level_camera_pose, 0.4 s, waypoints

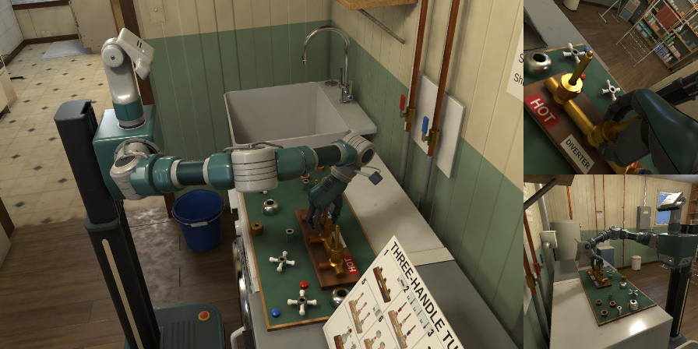R 125 804 954, 0 100 0, -89 0 -46, 35, tips 12 21 124, 24 71 125, 6 71 125, -10 43 56, -22 42 51. Base. Camera 903, -4 55 83, 100 6 0
R531701488500600500411500454035t500500500i500500500m500500500r500500500l500500500 B500500500

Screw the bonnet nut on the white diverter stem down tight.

R531701488499600500480500402043t503496500i500504500m500505500r500498506l500498504
